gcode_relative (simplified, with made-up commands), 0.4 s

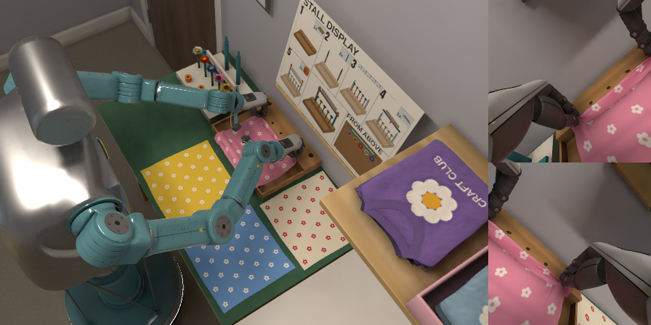R 687 -92 62, 30 0 -95, 95 1 30, 0, tips 13 43 125, 22 48 125, 6 50 125. L 685 98 60, 30 0 -96, -96 -1 -30, 0, tips 14 -40 125, 22 -50 126, 5 -50 125. Base. Camera 101 -702 1399, 28 43 -86, 85 -52 2

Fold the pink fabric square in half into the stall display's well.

T1 G91 G1 X1.4 Y0.1 Z-1.5
T1 M100 (thumb) -0.3 -4.0 3.1
T1 M100 (index) -0.3 3.5 2.1
T1 M100 (middle) -0.3 2.4 1.1
T2 G91 G1 X1.4 Y0.4 Z-1.5
T2 M100 (thumb) -0.7 3.3 2.3
T2 M100 (index) 0.4 -2.9 1.7
T2 M100 (middle) 0.4 -2.4 0.9
